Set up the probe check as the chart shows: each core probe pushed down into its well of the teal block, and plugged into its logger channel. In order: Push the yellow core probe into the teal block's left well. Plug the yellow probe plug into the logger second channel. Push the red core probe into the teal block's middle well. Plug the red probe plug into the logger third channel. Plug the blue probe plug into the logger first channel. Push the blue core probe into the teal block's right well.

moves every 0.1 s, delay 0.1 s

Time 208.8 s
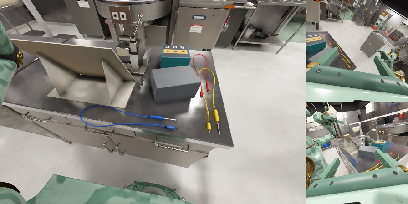C552 R581533262426506566566497575110e605584181 L499501297588530537544474414110e404530306

hold
L495502504498500502500
L488505511495499506500
L477510520490498510500
L467514528486496514500
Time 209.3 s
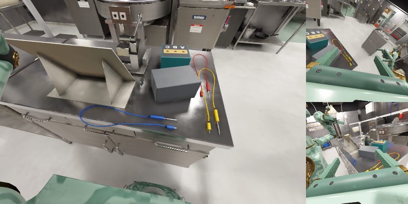C552 R581534262425506566566498575110e605584181 L495503300586537536547472416110e401531305

R499499499 L458518535483495519500
L452520540481494522500
L449520541481492523500
L450519540482491523500
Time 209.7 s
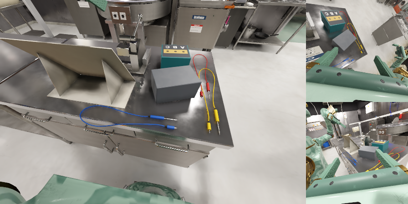C552 R581533262426506566566497575110e605584181 L479510314571564529560467427110e390527299

L453517539484491522500
L456516536486491521500
L463513529489492518500
L473509522493494514500
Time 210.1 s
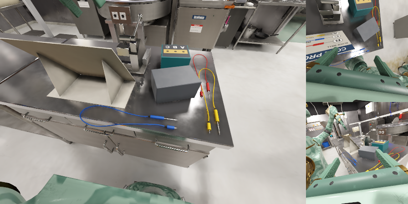C552 R581533262426506566566498575110e605584181 L455519333540591514579474445110e387517294

L484505513497496509500
L494502505
L499500501500499502500
hold
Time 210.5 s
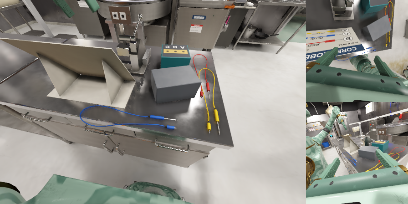C552 R581533262425506566566498575110e605584181 L449521337530595511584479450110e389512293

R500500500500500500460 L500500500501500501460
R500504504500500500460 L497501505503498500460
R500509511500500500460 L493503513506494498460
R500517521500500499480 L487506524511489497480
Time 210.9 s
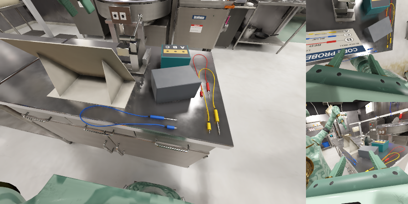C552 R581535263425506566566498575070e605584181 L448521339529595514586481452070e389512293

R498525530499500499500 L480509535516484498500
R496531537498499498500 L476510540519482501500
R494534540497499497500 L476509539519481504500
R490536541496499495500 L480507532516484505500
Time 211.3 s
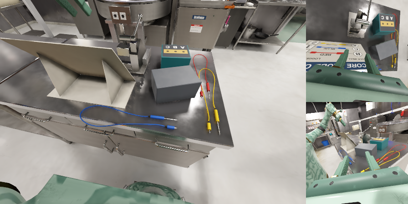C552 R580545275425508565565498576050e608584184 L441525352525589539594489467050e384519291

R486537541495498494500 L484505523512488505500
R482537539493497492500 L490503513507493504500
R477536536491496489500 L496501505503497502500
R474532530491495488500
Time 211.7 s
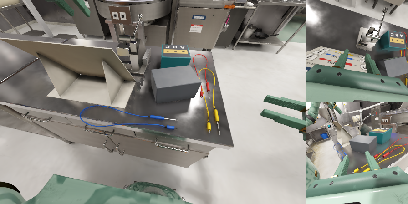C552 R572563296423523559561498580050e616579194 L434528363509581558599500484050e382521291

R473525522491495487500
R472521517490496486500e519470540
R471518511490495485500e509486544
R469514506490494483500e498504549
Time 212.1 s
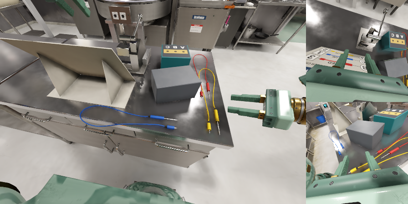C552 R559575305425546547553499585050e627566211 L434528363509581558599501484050e382521291

R466510503489494482500e489512556
R463505498489494481500e485506562
R463501492490494481500
R471498491493495485500
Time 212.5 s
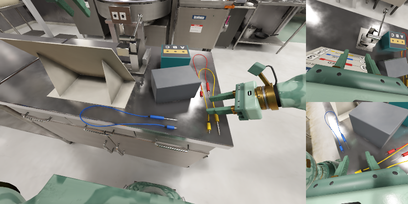C552 R543579305437572531544500590050e623568236 L434528363509581558599501484050e382521291

R481496492495496490500
R491497494497498495500
hold
hold
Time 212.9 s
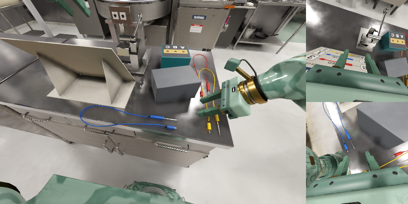C552 R536578303446581523540500592050e618565251 L434528363509581558599501484050e382521291

hold
B499499501
B498497505
B496494510
B494491514
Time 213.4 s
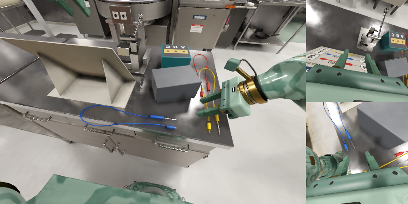C552 R536578303446581523539500592050e618565251 L434528363509581558599500484050e382521290

B493487519
B491484524
B489482528
B487479532
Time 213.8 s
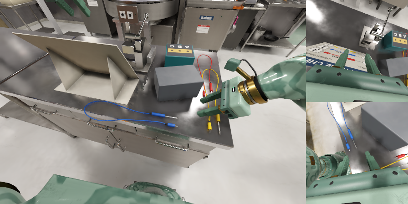C552 R536578303446581523539500592050e619565252 L434528363509581558599500484050e382521289

B485475537
B484472541
B482470545
B481468549
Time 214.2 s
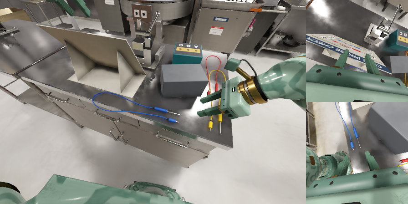C552 R536578303446581523539500592050e618565251 L434528363509581558599500484050e382521291

B480465553
B479463556
B478461559
B476458562
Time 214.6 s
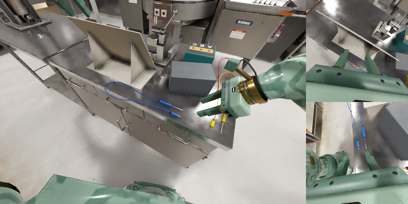C552 R536578303446581523539500592050e618565251 L434528363509581558599500484050e382521291

B475456564
B475455567
B475454569
B474453570
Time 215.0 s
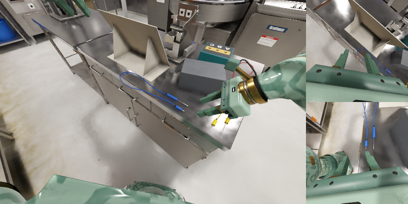C552 R536578303446581523539500592050e618565251 L434528363509581558599500484050e382521291

R500500500 B473452572
B473450574
B472450575
B472449575
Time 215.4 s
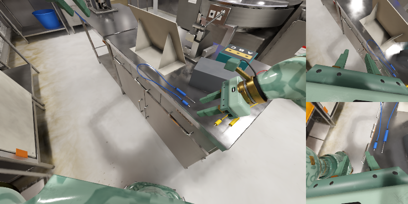C552 R536578303446581523539500592050e618565251 L434528363509581558599500484050e382521291

B472449575
B472449576
B473449575
B473450574
